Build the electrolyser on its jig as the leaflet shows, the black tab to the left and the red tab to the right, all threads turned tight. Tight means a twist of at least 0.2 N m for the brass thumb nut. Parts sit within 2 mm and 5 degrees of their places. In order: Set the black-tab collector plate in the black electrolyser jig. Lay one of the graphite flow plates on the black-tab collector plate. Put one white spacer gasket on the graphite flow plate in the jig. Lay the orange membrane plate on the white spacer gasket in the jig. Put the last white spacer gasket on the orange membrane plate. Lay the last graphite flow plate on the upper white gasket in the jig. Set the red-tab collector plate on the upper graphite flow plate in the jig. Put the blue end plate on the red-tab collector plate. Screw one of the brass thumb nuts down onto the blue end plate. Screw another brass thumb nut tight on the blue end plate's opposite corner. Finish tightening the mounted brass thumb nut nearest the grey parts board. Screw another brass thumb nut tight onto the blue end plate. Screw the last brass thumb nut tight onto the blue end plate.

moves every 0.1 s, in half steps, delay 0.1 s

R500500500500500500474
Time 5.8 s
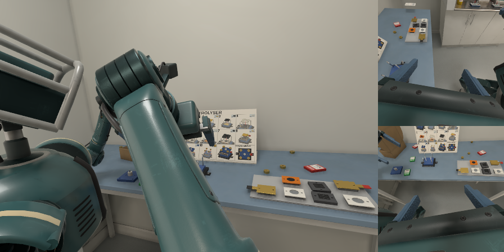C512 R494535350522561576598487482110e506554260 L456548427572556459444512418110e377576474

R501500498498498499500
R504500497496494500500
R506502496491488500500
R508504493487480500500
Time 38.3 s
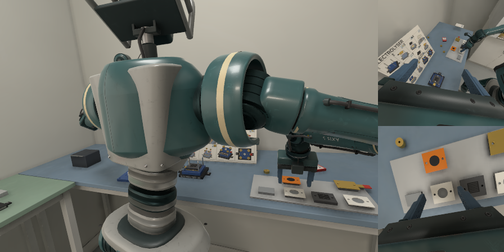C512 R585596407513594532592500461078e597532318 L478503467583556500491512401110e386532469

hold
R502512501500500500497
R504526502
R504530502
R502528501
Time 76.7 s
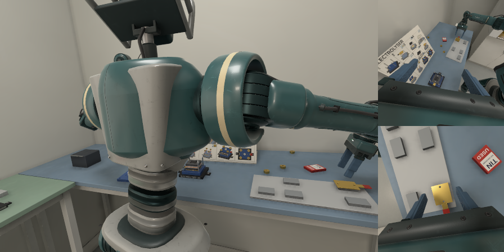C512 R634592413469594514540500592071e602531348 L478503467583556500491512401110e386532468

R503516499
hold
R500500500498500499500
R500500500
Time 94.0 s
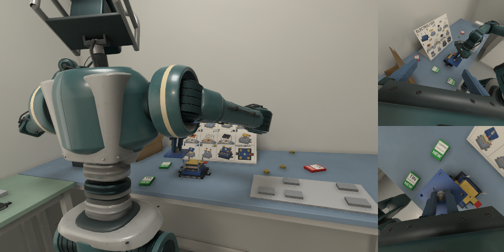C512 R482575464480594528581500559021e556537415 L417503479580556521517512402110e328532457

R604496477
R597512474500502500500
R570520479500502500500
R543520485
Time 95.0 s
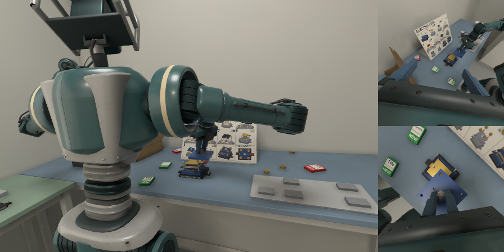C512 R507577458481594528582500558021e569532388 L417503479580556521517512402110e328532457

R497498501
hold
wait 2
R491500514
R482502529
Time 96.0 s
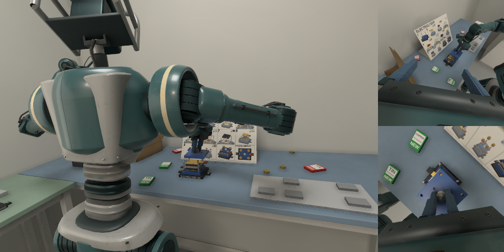C512 R501578466480594528582500557021e565535399 L417503479580556521517512402110e328532457

R486518524
R495520506
R501518498
R501514498
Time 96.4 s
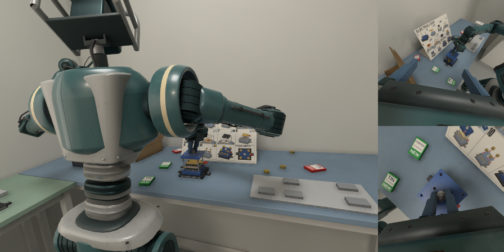C512 R497582472480594528582500558021e562538404 L417503479580556521517512402110e328532457

R500508500
hold
hold
hold
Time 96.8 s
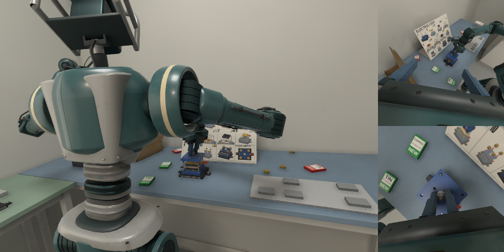C512 R497584472480594528582500557021e562539404 L417503479580556521517512402110e328532457

R500510500
R500522500
R500526500
R500518500
R500510500
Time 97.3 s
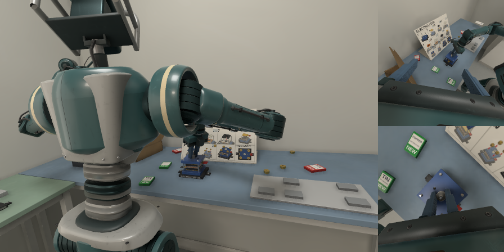C512 R498588472480594528582500557021e561540403 L417503479580556521517512402110e328532457

hold
hold
hold
R500504500500500500517
hold
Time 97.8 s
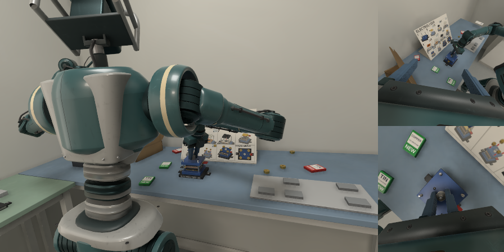C512 R497589472480594529582499557021e561541403 L417503479580556521517512402110e328532457

hold
hold
hold
hold
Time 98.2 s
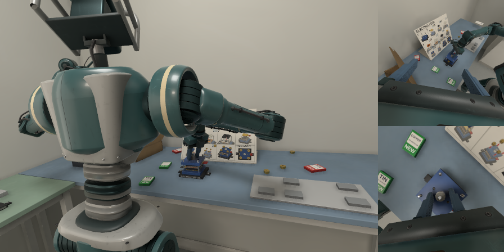C512 R497589472480594529582499557038e561541403 L417503479580556521517512402110e328532457

R500492500
R500478500
R507456499500496500514
R521438497499488497500
R538442494501480494500
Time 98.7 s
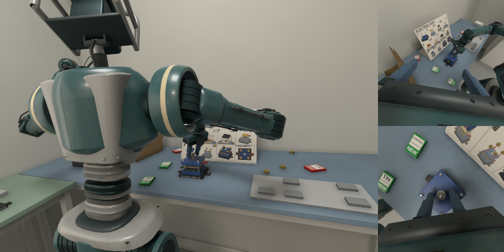C512 R498585472480594529581499558041e562539403 L417503479580556521517512402110e328532457

R553466492502472492500
R563492490503466490500
R565502489503464488500
R563506489502464487500
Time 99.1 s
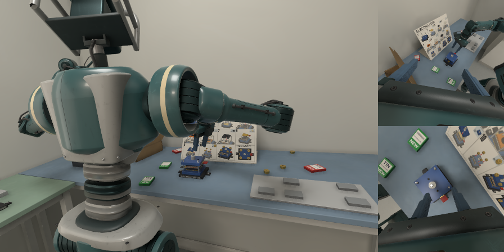C512 R508577470480595526569495572052e566533398 L417503479580556521517512402110e328532457

R563510489502466487500e516478468
R564514487501466485500e513482469
R564514487501464485500
R563514489501464485500
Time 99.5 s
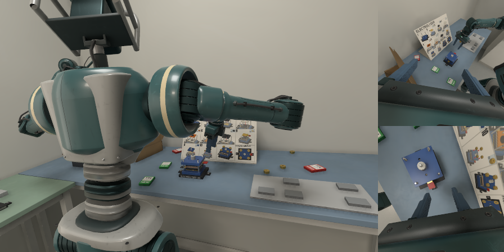C512 R521579468483596522548488587052e569529391 L417503479580556521517512402110e328532457

R563514489503466486500
R566512488503466486500
R564512487500466487500
R565514489501464485500
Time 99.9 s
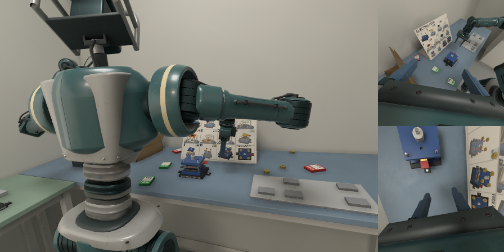C512 R535582465488597519523484596052e571528385 L417503479580556521517512402110e328532457

R563514489501464485500
R563514489500464487500
R564514487499466488500
R564516487496464489500
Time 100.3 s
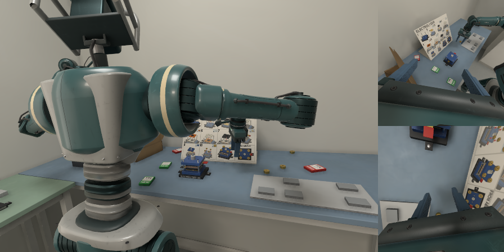C512 R548584463493598517496483598052e572527381 L417503479580556521517512402110e328532457

R564518487494464490500
R564520487493464492500
R562520486492464494500
R562520486490464493500
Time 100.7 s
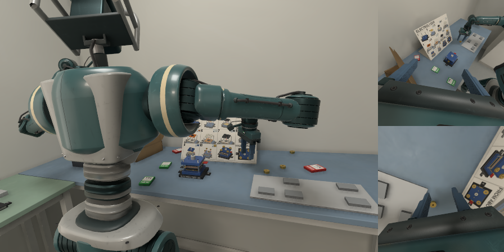C512 R561588460495599511470488595052e572526379 L417503479580556521517512402110e328532457

R562520486490464493500
R560522487490466493500
R557526488492468494500
R545530491494474495500
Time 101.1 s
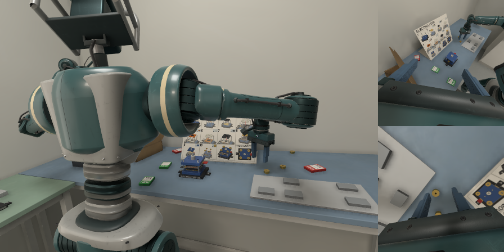C512 R574593457497600503447496585052e572527381 L417503479580556521517512402110e328532457

R525534494497486496500
R507530499499496497500
hold
hold
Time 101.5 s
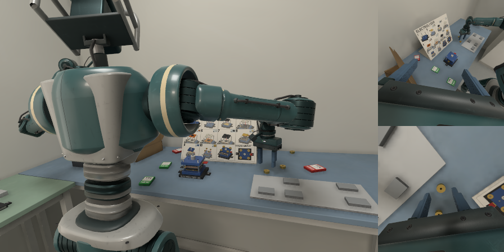C512 R580599455500600500437500578052e571529382 L417503479580556521517512402110e328532457

hold
hold
R500512500500500500488
R500526500
R500532500
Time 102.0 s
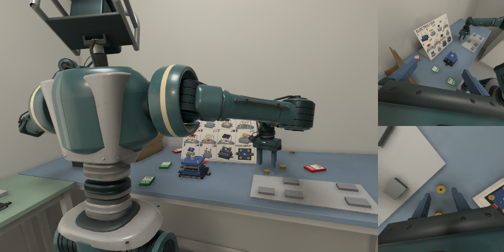C512 R580600456500600500437500578048e571529383 L417503479580556521517512402110e328532457

R501530498
R501526498
R500520500
R499512502
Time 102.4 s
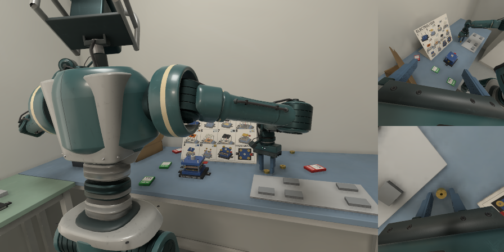C512 R580606455500600500437500578040e570531384 L417503479580556521517512402110e328532457

hold
hold
R501500498500500500476
hold
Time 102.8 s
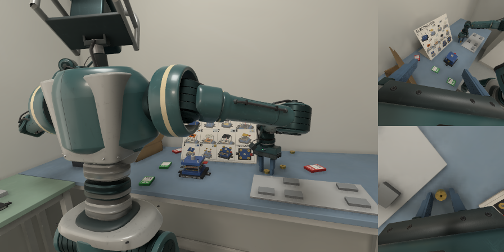C512 R580608456500600500437500578040e570532384 L417503479580556521517512402110e328532457

hold
hold
hold
hold
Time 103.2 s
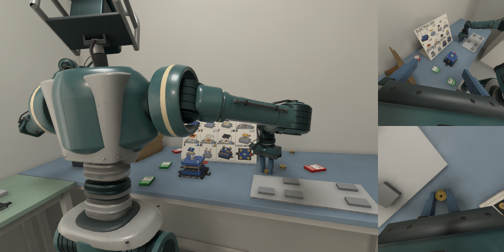C512 R580608455500600500437500578025e570532384 L417503479580556521517512402110e328532457

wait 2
R497486501
R495470502503500499500
R480456510511498492500
R458454517516494486500e509474478
R435454528516492486500
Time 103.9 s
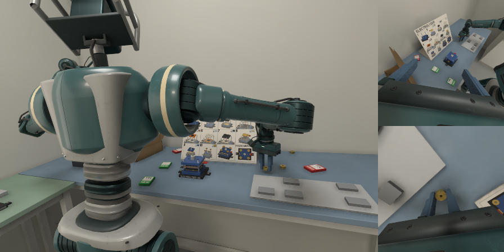C512 R579603456502600503437499577025e571530382 L417503479580556521517512402110e328532457

R418458531513492491500
R411460532509490495500
R409460531503488499500
R409460531499490502500
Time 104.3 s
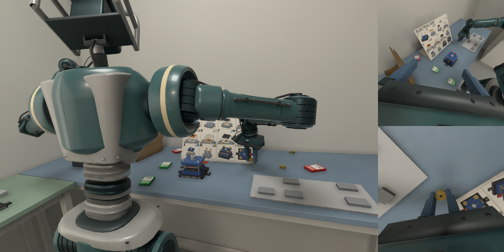C512 R563594462510599513432497573025e572527382 L417503479580556521517512402110e328532457

R406460532501490503500
R405460530498490504500
R405462525496490505500
R404466524491490505500
